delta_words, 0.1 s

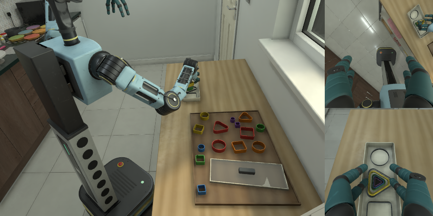R 99 709 1202, 3 77 64, 100 0 -4, 46, tips 19 -31 131, 19 31 131, -19 31 131, -19 -31 131. L -282 298 1314, 0 100 0, 73 0 -68, 112, tips 19 66 131, 19 -66 131, -19 -66 131, -19 66 131. Base. Camera 775, -6 60 79, 99 10 0

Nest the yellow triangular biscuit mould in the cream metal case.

R down 2 away 1 tipaway 0 close 1t500500500i500500500m500496500r500503499 L right 0 B500500500
